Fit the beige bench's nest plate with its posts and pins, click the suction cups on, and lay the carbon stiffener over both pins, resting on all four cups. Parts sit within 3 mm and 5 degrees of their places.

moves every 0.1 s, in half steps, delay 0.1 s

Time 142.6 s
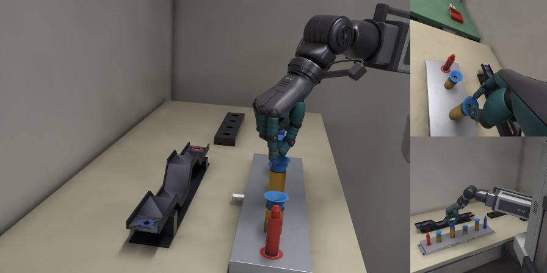C518 R537565427502600501415502447000t516541620i522565623m507533570r492529564l483531556e579517458

Ri499490498
hold
Ri500496499
hold
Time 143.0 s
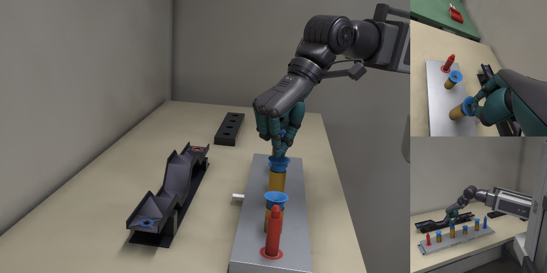C518 R537565427502600501415502447000t516542621i521554621m507533570r492529564l483531556e579517458

hold
R500500503
R500504503
R500508503
R500510503
R500510503
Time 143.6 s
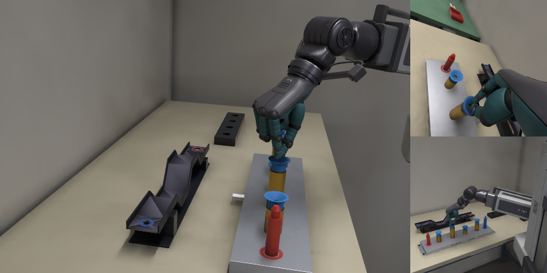C518 R537566427502600501415502447000t516542621i521554621m507533570r492529564l483531556e579518458

R500512503
R500512503
R500514503t500502500i500499500
R498518501t500503500i500502500
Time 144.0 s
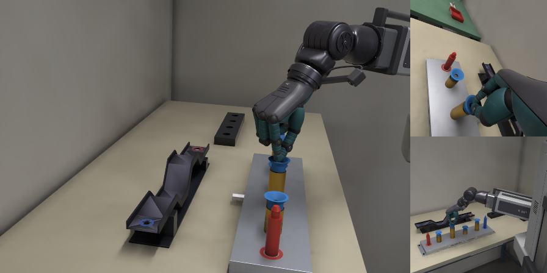C518 R537568427502600501415502447000t516543620i521553621m507533570r492529564l483531556e579520458

R498522501i500505501
R498500501500500500500t499503501i500507502
hold
Rt499501500i501507501
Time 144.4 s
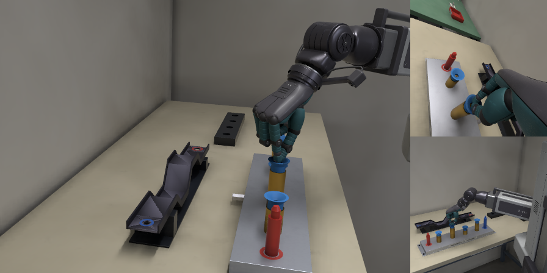C518 R537568427502600501415502447000t516545621i521555621m507533570r492529564l483531556e579520458

R501504504t499498500m500499499
Rt499496500i502503501
Rt498494500i501501500
Rt498493500i501499500
